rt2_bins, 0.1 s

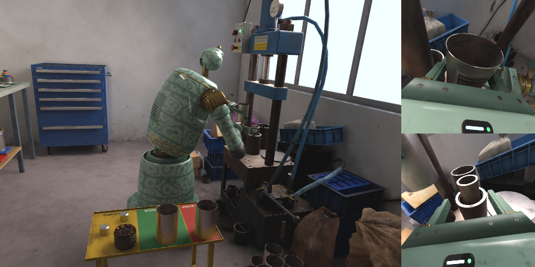R 628 68 645, 86 46 -21, 47 -88 1, 87. L 638 187 753, 66 -69 -28, -72 -69 0, 83. Base. Camera -426 -1518 1141, 38 88 -28, 93 -38 5

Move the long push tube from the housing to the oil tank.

0 135 131 126 128 128 128 52 128 128 128 128 128 128 86 128 128 128
